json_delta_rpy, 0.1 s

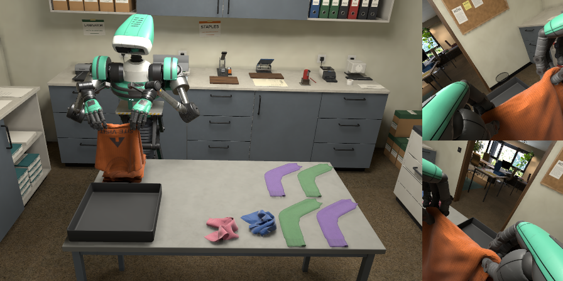R 587 -77 320, 17 34 -93, 93 25 26, 1, tips 21 43 122, 22 61 126, 3 58 125, -12 64 120, -27 55 109. L 583 59 321, 22 -25 -94, -95 16 -26, 3, tips 13 -43 122, 18 -61 126, 4 -60 126, -13 -52 122, -28 -53 109. Base. Camera 2142 345 1012, -90 5 -44, 4 100 3

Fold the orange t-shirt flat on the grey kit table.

{"right": {"grip": 0.00}, "left": {"grip": 0.00}}
